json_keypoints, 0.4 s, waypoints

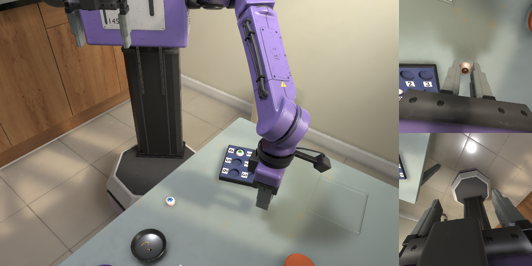R 424 5 1068, 0 0 -100, 0 -100 0, 94. L 634 376 806, 0 0 -100, 92 -39 0, 22. Camera 1060 244 1331, -77 -3 -63, -4 100 1
{"right": {"points": [424.2, 5.5, 1188.0, 424.1, 62.5, 1067.9, 424.0, -51.5, 1068.0]}, "left": {"points": [634.1, 375.3, 925.8, 653.7, 367.6, 805.8, 615.2, 383.9, 805.8]}}

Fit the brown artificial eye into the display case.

{"right": {"points": [424.0, 5.4, 1188.2, 423.9, 62.4, 1068.2, 423.9, -51.6, 1068.2]}, "left": {"points": [564.8, 373.1, 927.0, 576.5, 357.9, 807.0, 553.4, 389.4, 807.1]}}
